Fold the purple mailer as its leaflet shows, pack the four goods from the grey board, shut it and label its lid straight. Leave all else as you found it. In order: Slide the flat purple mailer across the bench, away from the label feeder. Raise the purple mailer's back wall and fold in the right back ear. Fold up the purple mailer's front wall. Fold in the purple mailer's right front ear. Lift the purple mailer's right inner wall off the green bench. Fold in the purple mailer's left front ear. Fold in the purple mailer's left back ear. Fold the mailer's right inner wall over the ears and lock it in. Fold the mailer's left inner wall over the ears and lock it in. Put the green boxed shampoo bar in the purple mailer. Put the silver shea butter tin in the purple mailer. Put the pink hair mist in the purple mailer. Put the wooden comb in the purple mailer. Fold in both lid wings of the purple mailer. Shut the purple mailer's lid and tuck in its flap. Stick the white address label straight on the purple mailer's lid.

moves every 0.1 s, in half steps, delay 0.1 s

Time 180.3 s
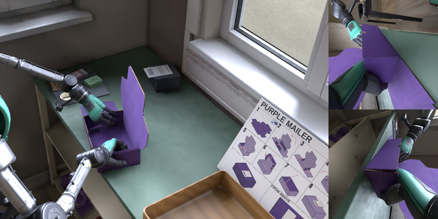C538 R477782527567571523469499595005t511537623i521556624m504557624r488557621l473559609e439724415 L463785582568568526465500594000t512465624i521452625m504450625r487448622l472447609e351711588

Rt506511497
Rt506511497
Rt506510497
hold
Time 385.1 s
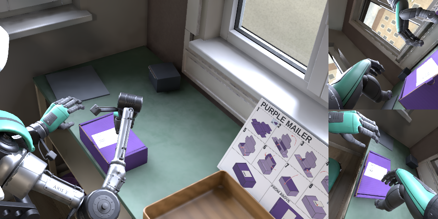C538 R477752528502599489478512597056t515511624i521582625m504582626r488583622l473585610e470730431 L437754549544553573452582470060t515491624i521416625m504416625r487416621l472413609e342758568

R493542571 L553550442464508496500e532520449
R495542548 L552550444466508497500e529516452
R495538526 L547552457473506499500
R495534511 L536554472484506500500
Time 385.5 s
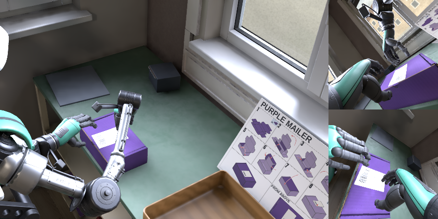C538 R476761541502599488478512597056t515511624i521582625m504582626r488583622l473585610e469733444 L449765537548568556451573452060t515491624i521416625m504416625r487415621l472413609e350763557

R498528506 L522546487492504498500
R499524504 L513536497496502499500
R497514503 L508528500
R498508499 L508524500
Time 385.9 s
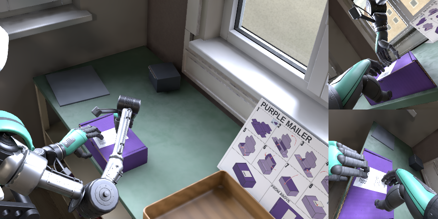C538 R476766542503599490478511597055t515511624i521582625m504580625r488583622l473585610e467735445 L453774534549571551451571449060t515491624i521416625m504416625r487415621l472413609e352764554

Rm500503500 L504514501
L501506502
hold
Rm500503501 L501504502m500502501
R501506498498500501500 Lm500503501
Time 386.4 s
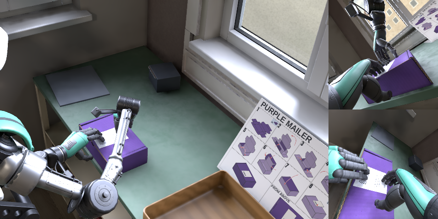C538 R476766542503600490478510597055t515511624i521582625m504582625r488583622l473585610e467735444 L454776534550570551451571450062t515491624i521415625m504414625r487415621l472413609e352764553

Rm500503501 Li501501501
hold
Ri500501500 L504506499499496502500m500504500
Rm500503501 L507506496499494502500i500502500
L508508494498492501500
L510508494498494501500m500505500
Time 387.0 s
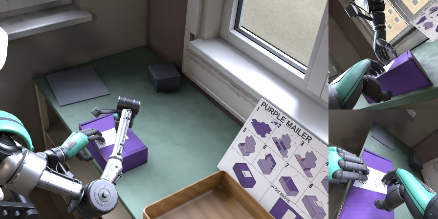C538 R476766542503599490478510597055t515511624i521582625m504582625r488583622l473585610e467735444 L454776533549570553453572449062t515491624i521415626m504414626r487415621l472413609e353764551

Rm500504501 L510508494499494504500
L510506492499494504500m501506500
Li501503500m501507499
Ri501502500
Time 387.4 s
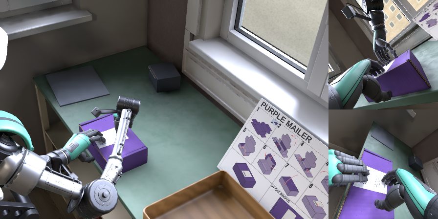C538 R476766542503599490478510597055t515511624i521582625m504582625r488583622l473585610e467735444 L455776532546570555456572446063t515491624i520414625m503413626r487415621l472413609e356765548

Li502504500m501508499
Lm502509499
R500504500 Lt500503500i502500500m502505499r500496500l500496499
R500494500m500504502 L501498498t500505500i501498500m502503499r500495500
R495482497 L500484500i501497500m501502500e504498509
R470480482i499499500m500503501 L488452513i500498500l500498500
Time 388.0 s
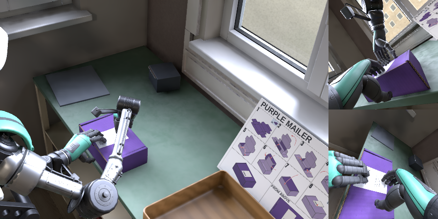C538 R476766542502599490478511597057t515511624i522583625m504583626r488583622l473585610e467735444 L456776532545570555456571446065t515494624i522414625m505414625r487412621l472410609e356765547

R447490467m500498499 L474426528i499498500m499497500
R456514472m500497499 L461422545m499496500
R482528489 L458434563m499496500
R498524499 L460446578e461482562
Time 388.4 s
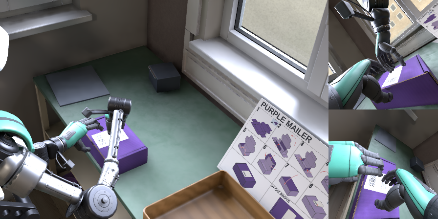C538 R468764537502599490478511597057t515511624i521583625m504584626r488583622l473585610e466736439 L451764537545571554455571445069t515496624i521411625m504413625r487411621l473410609e353764552

R499512502 L467454584e462478566
L476462589e462472566
L483468593
L489470596
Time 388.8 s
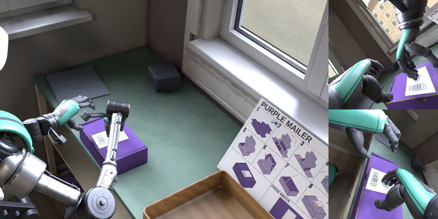C538 R468766538502600491478510597055t515511624i521582625m504581625r488583622l473585610e466737439 L444754554545571554455570445070t515496624i521411625m504411625r487411621l473410609e345759565

Rm500503501 L491474597
Ri501501501 L493476597
L492478591502500499500e462452556
L495484557
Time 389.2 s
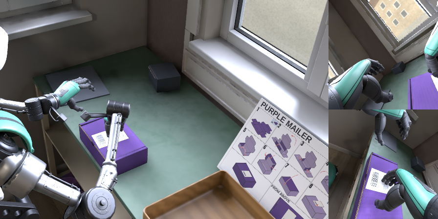C538 R468766538502600491478509597055t515511624i521582625m504581625r488583622l473585610e465737439 L442749575545571554455570445070t515496624i521411625m504411625r487411621l473410609e337752577

Ri501501500m500504501 L498494522
L501498502500500500500
hold
hold
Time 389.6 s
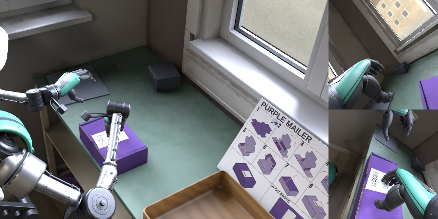C538 R468766538502600491478509597055t515511624i521582626m504582625r488583622l473585610e466737439 L441747582545571555455571446070t515496624i521411625m504411625r487411621l473410609e333747582

Ri500501500
hold
Rm500504501 L502502501
L502504501
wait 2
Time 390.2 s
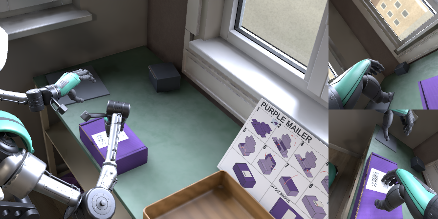C538 R468766538502600491478509597055t515511624i521582625m504582625r488583622l473585610e466737439 L441747582545570555455571446070t515496624i521411625m504411625r487411621l473410609e334747582

hold
R503470497t500494500i500508500m499511501r500505500l500505499
R507436488t500489500i500515499m499519500r500511500l500508498
R519422466t500489500m500513500r500511500
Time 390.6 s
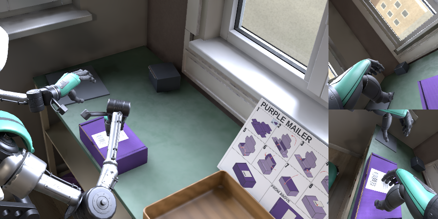C538 R468763537502599490478510597064t515508625i521587626m504589626r488586622l473588609e466737439 L442747582545571555455571446070t515496624i521411625m504411625r487411621l473410609e333747582

R530438442i500505500m501503500l500504499
R539452425i500499501m501497500
R542458422500500500500l500502499e507468434
R542462420i500499500l500502499
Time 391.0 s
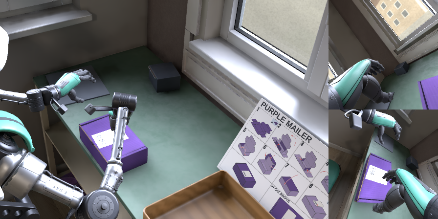C538 R475750525502599490478510597081t515499624i521595626m504596626r488595622l473594607e469731432 L442747582545570555455571446070t515496624i521411625m504411625r487411621l473410609e333747582

R542462422m500499500
R540462422
R538462427
R525476453
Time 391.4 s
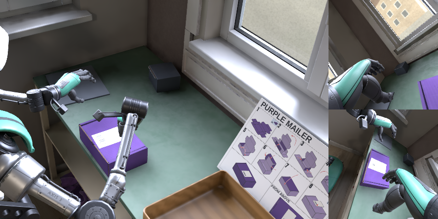C538 R483742509502599490478510597080t515499624i521594625m504595626r488595622l473596607e469725418 L442747582545571555455571446070t515496624i521411625m504411625r487411621l473410609e333747582

R509492482
L499500502
hold
hold
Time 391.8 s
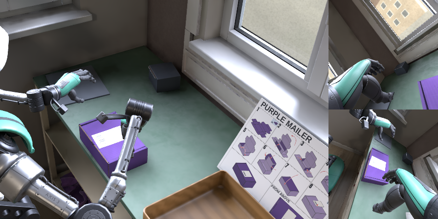C538 R485740505502599490478510597080t515499624i521594625m504595626r488595622l473596607e468723414 L442747582545571555455571446070t515496624i521411625m504411625r487411621l473410609e333747582

hold
hold
R500500500
hold
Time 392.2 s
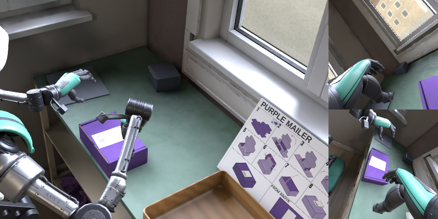C538 R485740505502599490478511597080t515499624i521594625m504595626r488595622l473596607e468723414 L442747582545571555455571446070t515496624i521411625m504411625r487411621l473410609e333747582

hold
hold
hold
hold
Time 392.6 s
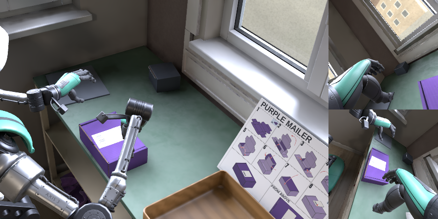C538 R485740505502599490478511597080t515499624i521594625m504595626r488595622l473596607e468723414 L442747582545571555455571446070t515496624i521411625m504411625r487411621l473410609e333747582

done
